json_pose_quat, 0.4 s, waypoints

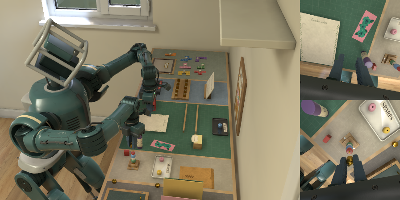R 345 34 127, -1 -1 -100, 97 -26 0, 15. L 347 243 164, 0 -1 -100, 19 -98 1, 27. Base. Camera 852 -1018 1104, -31 78 -54, 93 36 -2
{"right": {"position": [0.345, 0.034, 0.127], "rotation": [0.002, 0.794, 0.608, -0.007], "gripper": 0.015}, "left": {"position": [0.347, 0.243, 0.164], "rotation": [0.004, 0.995, 0.097, -0.001], "gripper": 0.027}, "base": [0.000, 0.000, 0.000]}

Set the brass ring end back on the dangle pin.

{"right": {"position": [0.344, 0.041, 0.118], "rotation": [0.002, 0.793, 0.609, -0.007], "gripper": 0.008}, "left": {"position": [0.348, 0.256, 0.166], "rotation": [0.001, 0.995, 0.097, -0.001]}}
